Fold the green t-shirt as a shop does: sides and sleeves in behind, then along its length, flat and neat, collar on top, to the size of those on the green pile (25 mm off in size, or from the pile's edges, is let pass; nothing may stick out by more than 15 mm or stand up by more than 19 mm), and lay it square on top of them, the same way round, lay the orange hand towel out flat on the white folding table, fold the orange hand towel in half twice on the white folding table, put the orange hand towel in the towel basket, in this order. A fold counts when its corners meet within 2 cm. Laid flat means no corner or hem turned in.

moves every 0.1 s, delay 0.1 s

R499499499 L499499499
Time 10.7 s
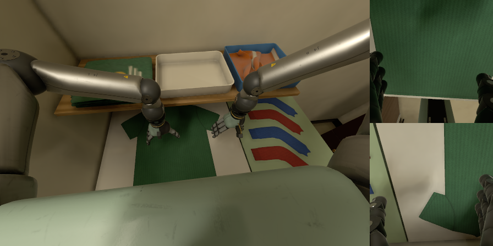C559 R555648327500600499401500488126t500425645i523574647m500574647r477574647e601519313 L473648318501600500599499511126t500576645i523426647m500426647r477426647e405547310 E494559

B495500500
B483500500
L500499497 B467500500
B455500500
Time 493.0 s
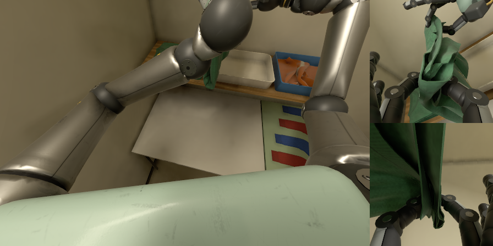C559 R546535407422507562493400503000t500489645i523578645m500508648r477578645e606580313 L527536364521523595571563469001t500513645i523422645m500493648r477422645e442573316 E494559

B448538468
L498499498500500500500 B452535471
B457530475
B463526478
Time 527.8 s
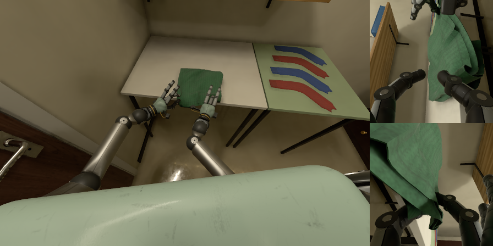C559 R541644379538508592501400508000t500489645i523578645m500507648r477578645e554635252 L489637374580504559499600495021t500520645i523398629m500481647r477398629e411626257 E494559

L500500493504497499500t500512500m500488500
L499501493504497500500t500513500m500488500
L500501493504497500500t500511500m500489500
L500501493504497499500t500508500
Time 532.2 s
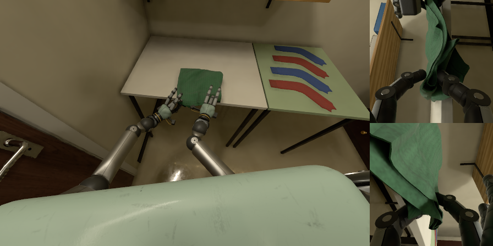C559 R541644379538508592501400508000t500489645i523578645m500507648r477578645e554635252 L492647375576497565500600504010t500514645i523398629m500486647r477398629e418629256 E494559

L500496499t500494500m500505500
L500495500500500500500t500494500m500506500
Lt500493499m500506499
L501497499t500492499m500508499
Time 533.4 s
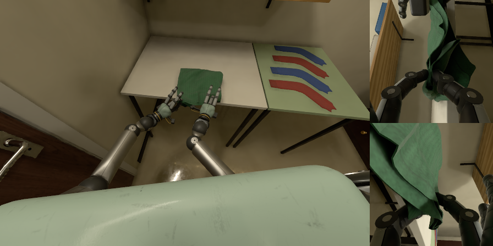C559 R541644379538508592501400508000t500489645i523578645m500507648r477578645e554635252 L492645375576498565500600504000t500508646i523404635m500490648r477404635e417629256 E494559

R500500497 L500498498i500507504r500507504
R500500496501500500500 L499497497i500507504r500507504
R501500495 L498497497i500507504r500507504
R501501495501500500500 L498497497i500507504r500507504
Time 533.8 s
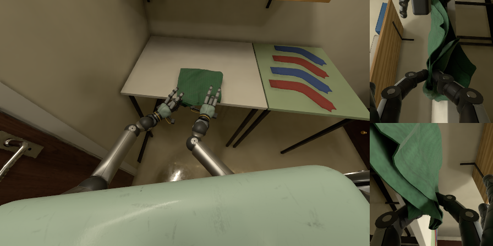C559 R540645378538508592501400508000t500489645i523578645m500507648r477578645e554635251 L492644375576498565500600504000t500508646i523413640m500490648r477413640e417629255 E494559

R500501495502500500500 L498497496i500507503r500507504
R500501495502500499500 L498497496
R501500495 L498497496i500503501
R501500495501500500500 L498498497i500502501
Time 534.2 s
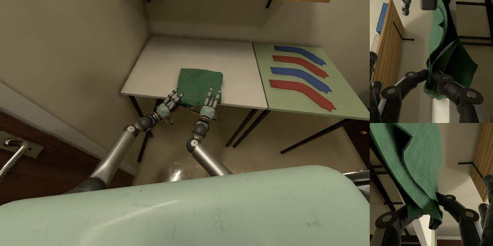C559 R541645377538505592501400505000t500489645i523578645m500507648r477578645e555636250 L491643373576498565500600503000t500508646i523421644m500490648r477420645e416629254 E494559

R500500495 L498498497
R500500496501500500500
hold
L500498499
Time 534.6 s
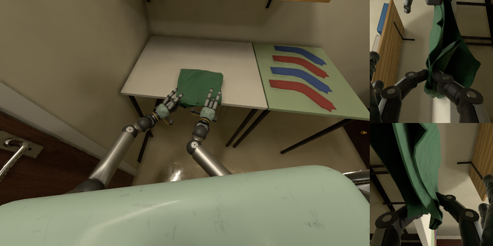C559 R541646375538504592500400504000t500489645i523578645m500507648r477578645e555636249 L490643373576498565500600503000t500508646i523422645m500490648r477421645e415629253 E494559

hold
L500499499
hold
Rt500527483i500503498m500458467r500503499
Rt500504495i500512493m500486489r500513493
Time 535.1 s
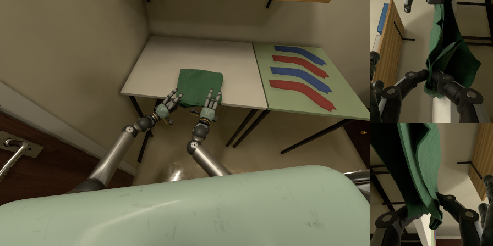C559 R541646375538504592500400504000t500489645i523578645m500507648r477578645e555636249 L490642373576498565500600503000t500508646i523423645m500490648r477421645e415629253 E494559

Rt500477500i500522486m500521499r500516491
Rt500470500m500532499r500519487
Rt500466500i500514489m500538500r500515489
Rt500479500i500507494m500522500r500508493
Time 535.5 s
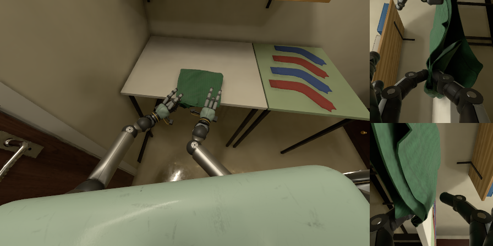C559 R541646375538504592500400504038t500471645i523598633m500527647r477596635e555636249 L490642373576498565500600504000t500508646i523423645m500490648r477421645e415629253 E494559

Rt500491500m500508500r500505496
Rt500499500r500502498
Rm500499500r500503497
Rm500499500r500503497
R501500499501500500500r500503497
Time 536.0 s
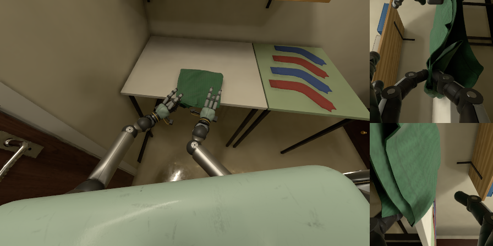C559 R541646375538504592500400504065t500458645i523603629m500541647r477600632e555636249 L490642373576498565500600504000t500508646i523423645m500490648r477421645e415629253 E494559

R501502497 L500498498
R501503495501499500500 L499498497
R501503492501497500500 L499498497
R501503491500497500500 L499498498
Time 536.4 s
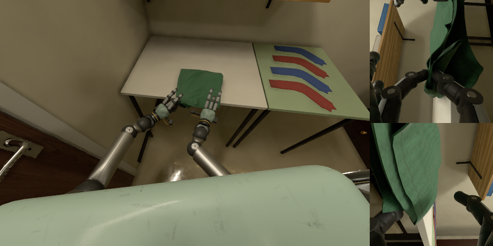C559 R541647373537503593500400503065t500458645i523603629m500540647r477600632e557636247 L490642372576498565500600504000t500508646i523423645m500490648r477421645e415629252 E494559

R502502491500498500500 L499498498
R502502492500498500500 L499498498
R502503492501497500500 L500498498
R502502493501497500500 L500498498
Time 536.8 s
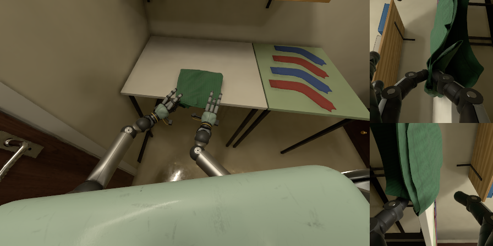C559 R541648370534503594500400503065t500458645i523603629m500540647r477600632e560636244 L489642372576498565500600504000t500508646i523423645m500490648r477421645e414629252 E494559

R502502493501497500500 L499498498
R501503493501497500500 L499498497
R502502493501496500500 L499498497
R502502494501496500500
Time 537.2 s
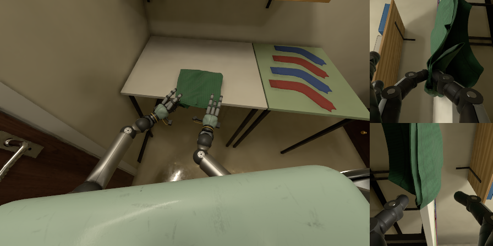C559 R542650367528501596500400501065t500458645i523603629m500540647r477600632e565635240 L489641371576498565500600504000t500508646i523423645m500490648r477421645e414629251 E494559

R502503494501497500500 L500498498
R502503494501497500500 L500499497
R502502494501497500500 L499499497
R503503494501498500500 L499499497
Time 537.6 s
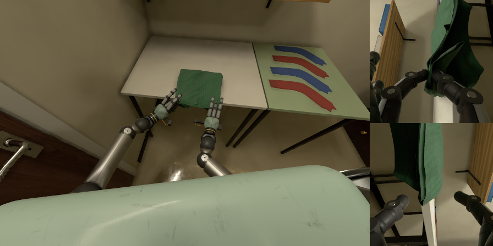C559 R542651365524500597500400500065t500458645i523603629m500540647r477600632e569635238 L489641370576498565500600503000t500508646i523423645m500490648r477421645e414629251 E494559

R503503495501499500500 L499498497
R503504495
R504505495 L499498498
R504504496
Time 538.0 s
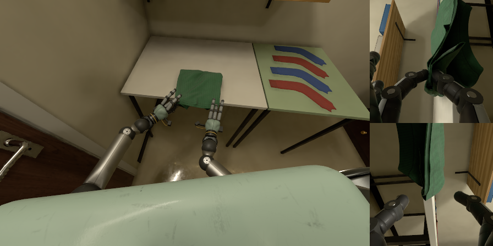C559 R543653363523499597500400499065t500458645i523603629m500540647r477600632e571634237 L488641370576498565500600503000t500508646i523423645m500490648r477421645e413629250 E494559

L500499498
hold
hold
R500499499500499500500
hold
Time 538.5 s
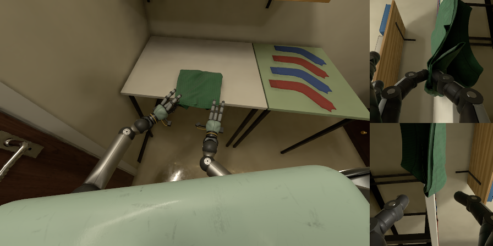C559 R544654363523499597500400499065t500458645i523603629m500540647r477600632e571634236 L488641369576498565500600504000t500508646i523423645m500490648r477421645e413629250 E494559

R500500499500500500500
R501500502500502500500
R503499505500503500500
R503499508500504500500
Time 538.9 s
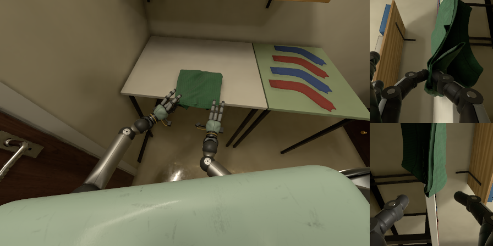C559 R544654363523500597500400500065t500458645i523603629m500540647r477600632e571634236 L488641369576498565500600504000t500508646i523423645m500490648r477421645e413629250 E494559

R503499509500505500500
R504498510500504500500
R505498511
R504498511500501500500
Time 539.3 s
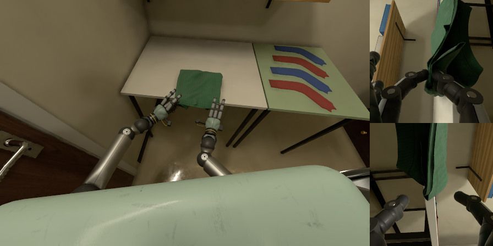C559 R546653368529500596500400500065t500458645i523603629m500540647r477600632e567635241 L488641369576498565500600504000t500508646i523423645m500490648r477421645e413629250 E494559

R503498510
R502498506
R501498502
hold
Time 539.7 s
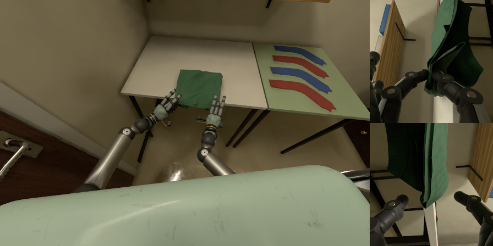C559 R547653371530500595500400500065t500458645i523603629m500540647r477600632e566635243 L488641369576498565500600503000t500508646i523423645m500490648r477421645e413629249 E494559

hold
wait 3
R500500499
hold
hold
